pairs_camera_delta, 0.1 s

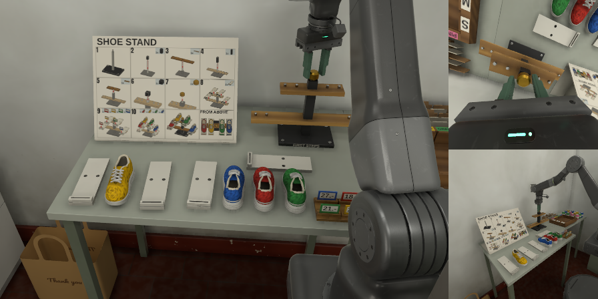R 244 -210 1079, 0 80 60, -93 22 -29, 37. Base. Camera 687, 0 -80 -60

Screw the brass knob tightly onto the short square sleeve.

position x=+0 y=+1 z=+0 rotation rx=-0.1 ry=-5.0 rz=-3.7 grip=+6 | base forward=+0 left=+0 turn_left=+0.0
